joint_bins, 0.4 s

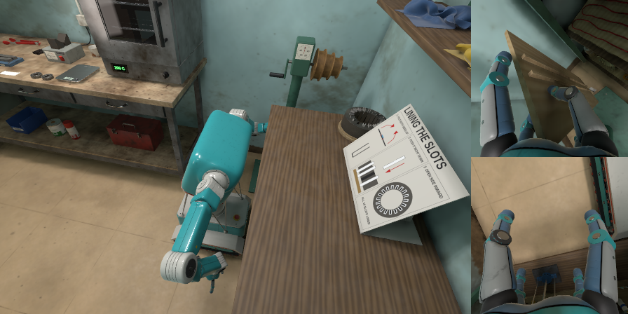R joints -26 92 -26 127 52 -45 18, 103 -470 358, -25 1 -97, 86 45 -22, 126, tips 0 -73 123, 72 0 123, 0 72 123, -72 0 123. L joints 28 42 10 116 33 -72 99, 598 407 583, 79 -3 -62, -12 -99 -9, 3, tips 0 5 122, 75 0 122, 0 -11 122, -88 0 116. Torso joints 93. Base. Camera 271 -837 1605, -11 70 -71, 98 19 3

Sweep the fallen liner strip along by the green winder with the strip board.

128 128 128 128 128 128 128 255 128 128 128 128 128 128 128 128 128 128 128 128 126 128 129 129 129 128 128 0 128 128 128 128 128 128 128 128 128 128 128 128 128 128 128 128
